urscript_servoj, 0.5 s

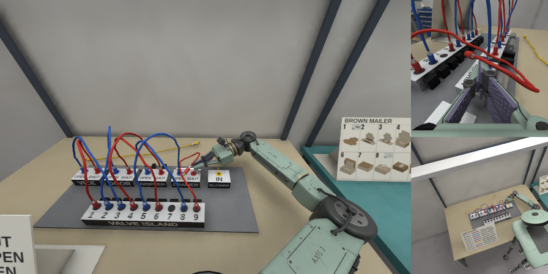R joints 64 85 -91 92 -19 85 -89, 654 50 85, -38 89 -25, 92 39 0, 0. Torso joints 618. Base. Camera 244 3 515, 82 2 -57, 3 -100 0
servoj([1.1194, 1.4872, -1.5915, 1.6107, -0.3358, 1.4833, -1.5615])
rq_move(255)
set_torso([0.618])
set_base([0.000, 0.000, 0.0000])

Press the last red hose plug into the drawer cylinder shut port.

servoj([1.0881, 1.5292, -1.5590, 1.4349, -0.2959, 1.6311, -1.5757])
